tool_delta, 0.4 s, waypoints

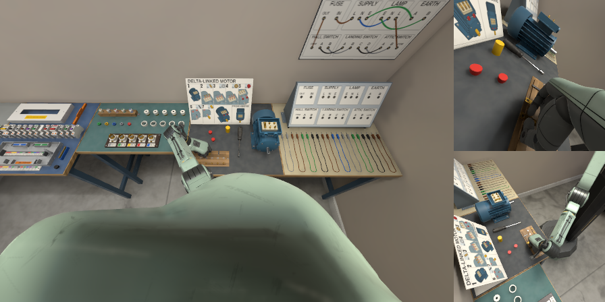R -153 902 480, 0 100 0, 100 0 -10, 0, tips 22 42 129, 24 68 131, 8 53 81, -13 48 73. Base. Camera 914, 0 88 48, 100 0 0

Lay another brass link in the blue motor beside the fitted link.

R505512472t501507497i501494497m500501494r500502495 B500500500
